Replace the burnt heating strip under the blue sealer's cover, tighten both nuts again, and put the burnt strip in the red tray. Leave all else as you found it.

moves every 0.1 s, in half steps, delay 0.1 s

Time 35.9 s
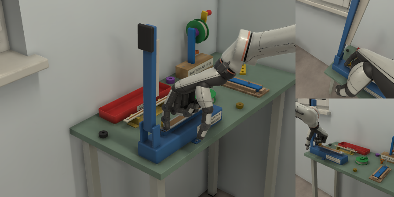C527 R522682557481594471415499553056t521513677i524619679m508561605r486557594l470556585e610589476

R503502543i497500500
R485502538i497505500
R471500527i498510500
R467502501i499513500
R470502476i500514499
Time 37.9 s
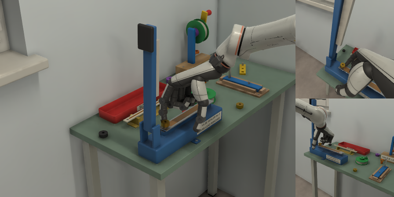C527 R519683567482594471415500553058t521513677i521624678m508561605r486557594l470556585e605589486

R492500486i500496500
R486498473
R487500462i501495500
R496500456i502492500
R517500459500498500500i503487501
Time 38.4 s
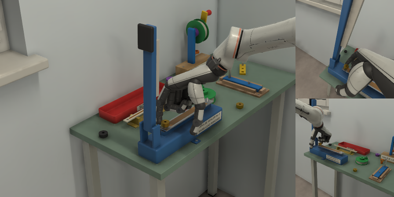C527 R516682562482594471416500554061t521513677i520629677m508561605r486557594l470556585e606589483

R536500470i502485501
R538500499i500486500
R526498522i499498500
R512500535i499504500
R502500540i499507500
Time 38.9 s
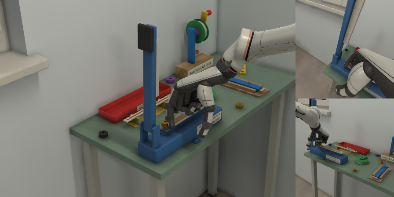C527 R523682560481594471415500553053t521513677i523612678m508561605r486557594l470556585e609589477

R485502538i498510500
R468502528i498513500
R465502500i499515500
R471502474i501509500
R485500461i501502500
